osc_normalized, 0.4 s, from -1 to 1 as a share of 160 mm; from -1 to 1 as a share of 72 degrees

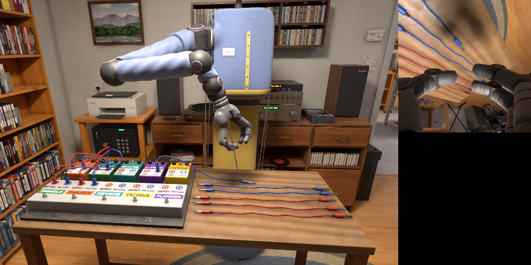R 636 3 171, 5 43 -90, -72 64 26, 22, tips 0 -23 159, 15 21 160, -15 22 160. Base. Camera 1542 -36 537, -94 -13 -33, -13 99 -1

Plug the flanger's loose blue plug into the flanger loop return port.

[-0.008, 0.114, -0.478, -0.105, -0.109, 0.347, 0.71, 0.000, 0.000, 0.000, 0.000, 0.000, 0.000, 0.000, 0.000, 0.000, 0.000, 0.000, 0.000]
